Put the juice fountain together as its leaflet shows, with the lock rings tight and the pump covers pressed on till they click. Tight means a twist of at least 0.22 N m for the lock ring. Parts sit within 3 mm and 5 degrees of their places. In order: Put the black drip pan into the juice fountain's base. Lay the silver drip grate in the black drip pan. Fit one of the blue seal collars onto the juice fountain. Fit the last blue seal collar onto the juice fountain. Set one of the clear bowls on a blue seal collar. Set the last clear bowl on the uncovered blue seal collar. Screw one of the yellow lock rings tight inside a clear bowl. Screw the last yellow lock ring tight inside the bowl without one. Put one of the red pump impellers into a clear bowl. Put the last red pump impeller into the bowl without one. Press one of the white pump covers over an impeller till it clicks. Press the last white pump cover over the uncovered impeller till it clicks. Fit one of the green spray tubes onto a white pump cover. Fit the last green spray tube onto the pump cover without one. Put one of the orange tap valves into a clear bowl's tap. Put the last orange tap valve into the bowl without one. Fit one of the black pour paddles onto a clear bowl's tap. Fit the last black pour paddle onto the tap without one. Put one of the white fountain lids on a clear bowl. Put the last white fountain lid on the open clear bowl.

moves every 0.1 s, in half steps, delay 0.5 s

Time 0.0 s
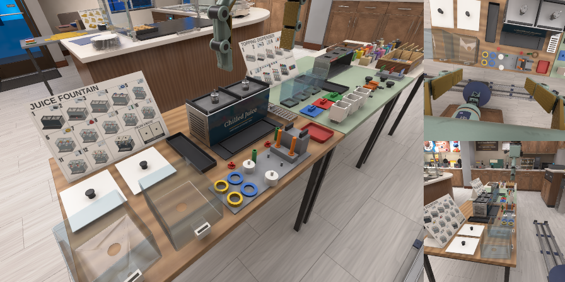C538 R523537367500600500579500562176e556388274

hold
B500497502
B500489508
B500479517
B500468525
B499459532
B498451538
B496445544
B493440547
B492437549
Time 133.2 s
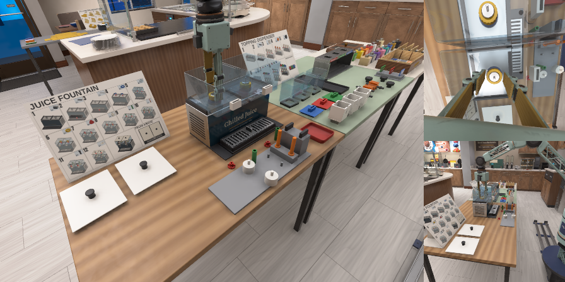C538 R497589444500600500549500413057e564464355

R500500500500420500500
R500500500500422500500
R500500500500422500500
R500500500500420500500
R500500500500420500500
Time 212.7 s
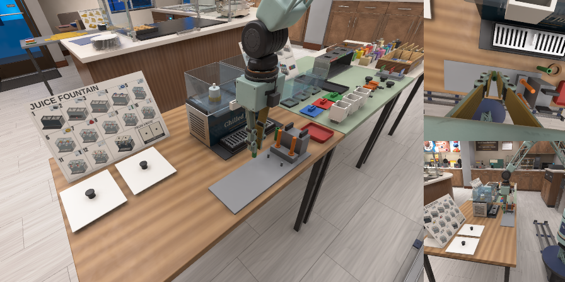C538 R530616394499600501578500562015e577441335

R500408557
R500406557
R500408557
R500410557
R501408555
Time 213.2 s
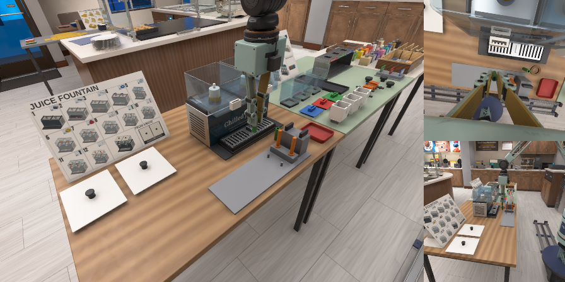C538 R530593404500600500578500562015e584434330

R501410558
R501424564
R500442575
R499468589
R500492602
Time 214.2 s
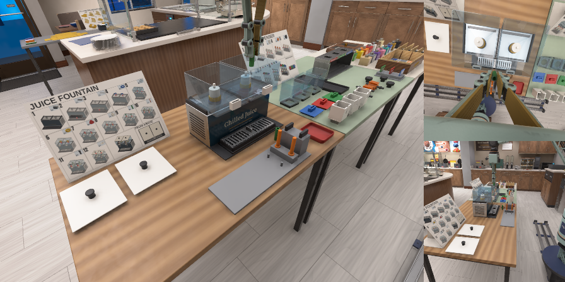C538 R531550439500600499578500562015e589438339

R500546548
R500534524
R500522508
R499512501
hold
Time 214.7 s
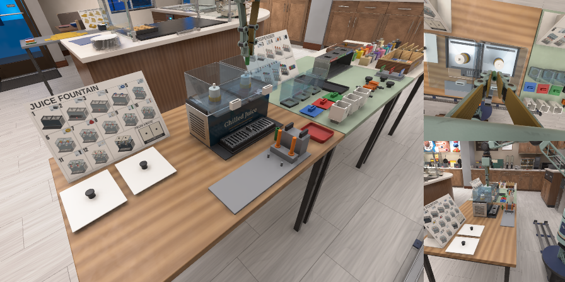C538 R531559465501600498578501562015e584458361

hold
hold
R500504500
R500508500
R500510500
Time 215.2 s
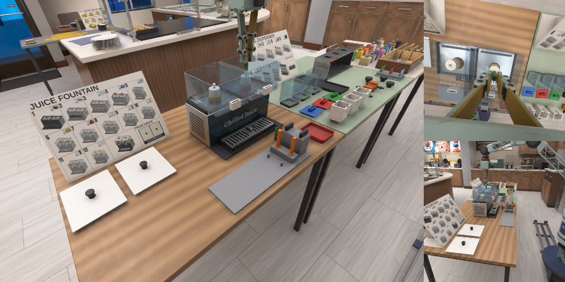C538 R531565470500600500578500562015e583463366

R500510500
R500512500
R500512500
R500510500
R500510500
R500512500
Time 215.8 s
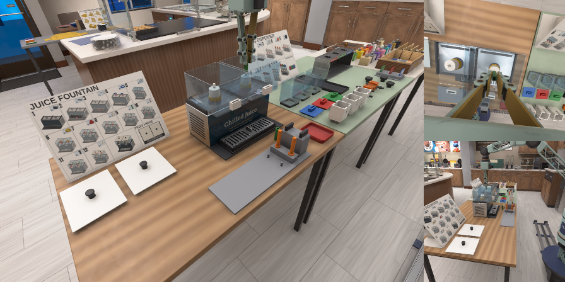C538 R531567470500600500578500562015e583463366

R500512500
R500510500
R500510500
R500510500
R500500500
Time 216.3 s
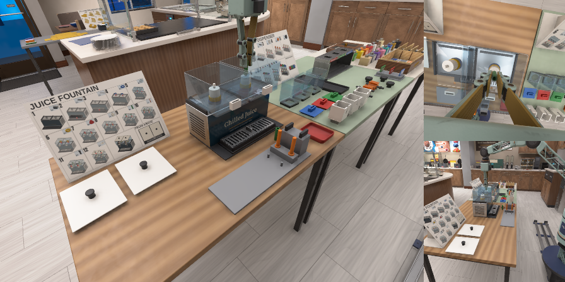C538 R531570470500600500578500562015e583464367

hold
hold
hold
hold
hold
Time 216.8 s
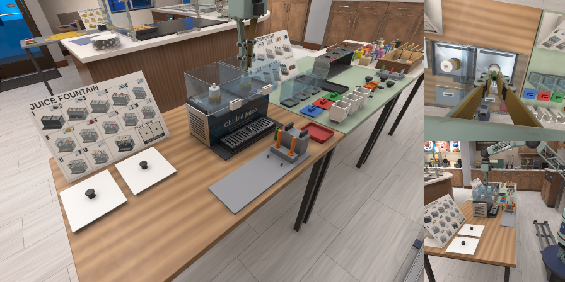C538 R531572470500600500578500562015e583464367

R500500500500500500512
hold
hold
hold
hold
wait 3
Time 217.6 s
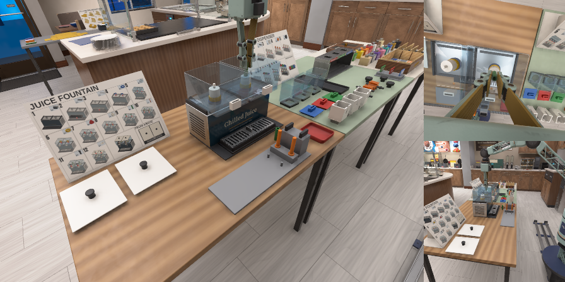C538 R531572470500600500578500562020e583464367

R500490500
R500478500
R503462497
R506454492500500500503
R517456474
R529464455
R546476435
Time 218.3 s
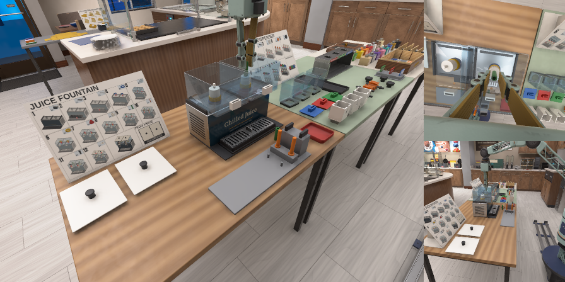C538 R531571470500600500578500562028e583464367

R555488421
R560496414
R559506416
R552528426
R542552439
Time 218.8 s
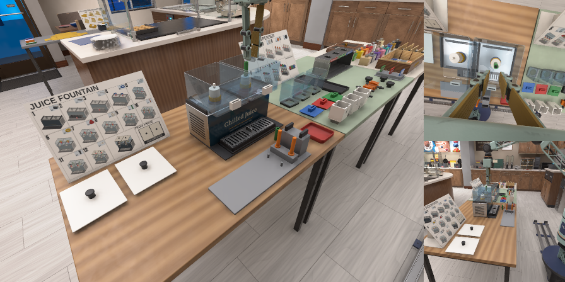C538 R536560463500600501578500562031e587455360

R534578451
R531590456
R526594463
R523592466
R517594474
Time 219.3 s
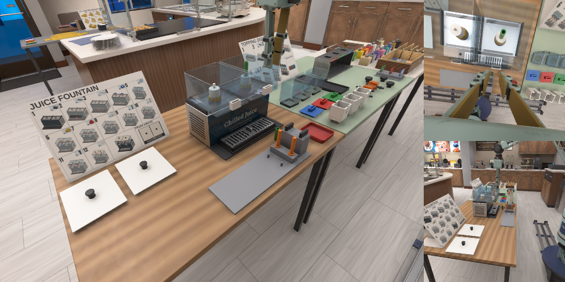C538 R550562443499600502578500562031e598436342

R511594485
R505590493
R502584496
R500576500
R500564500
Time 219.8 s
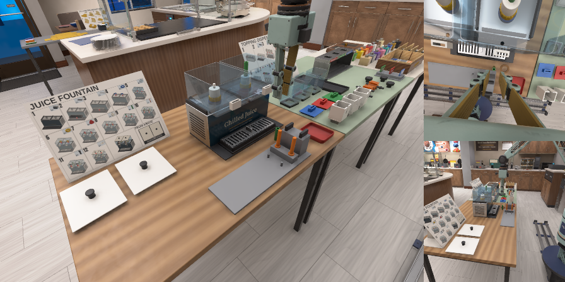C538 R558589430500600500578500562031e599436342

R500546500
R500526500
R500510500
hold
hold
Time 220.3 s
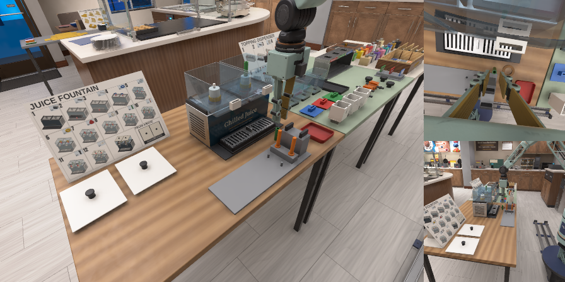C538 R559612429500600499578500562031e595444352

R500500500
hold
R500504500
R500508500
R500512500
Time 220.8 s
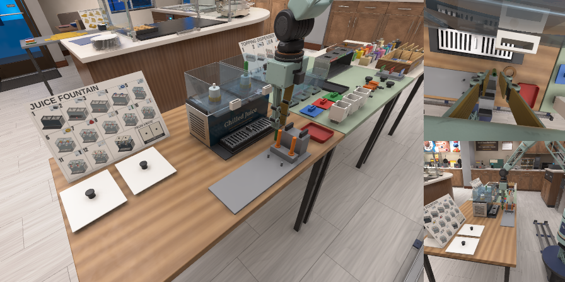C538 R559617429500600500578500562031e593448355

R501510501
R501510501
R500510500
R499510499
R500510500
R500510500
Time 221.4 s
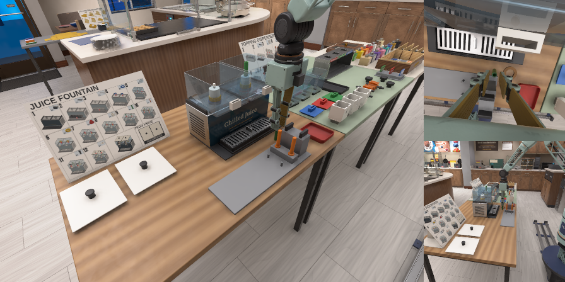C538 R559619429500600500578500562031e593448355

R499510501
R499510501
R500510500
R500510500
R500510500
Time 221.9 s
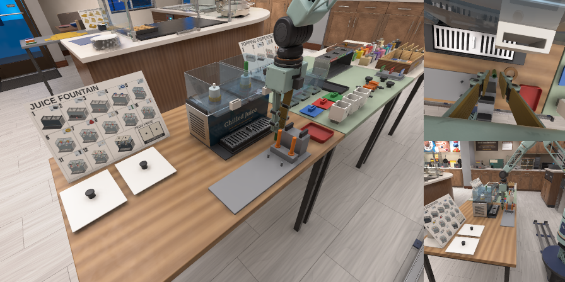C538 R559622429500600500578500562031e593450357

R500510500
R501510499
hold
R500502500
hold
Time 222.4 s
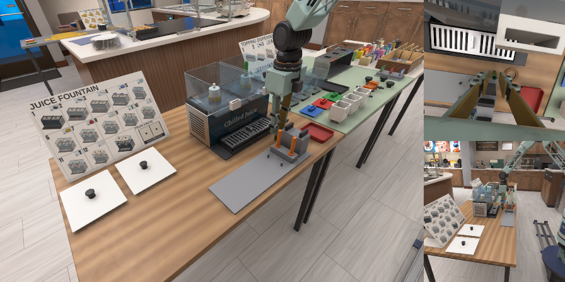C538 R559625429500600500578500562031e592451358

R500500500500500500477
hold
hold
hold
hold
hold
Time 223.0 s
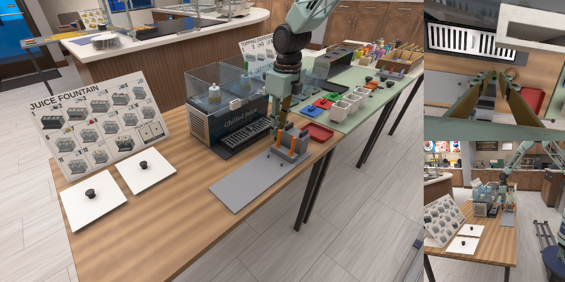C538 R559626429500600500578500562031e591452359

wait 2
R500488500
R500472500
R500448500
R500430500
R500414500
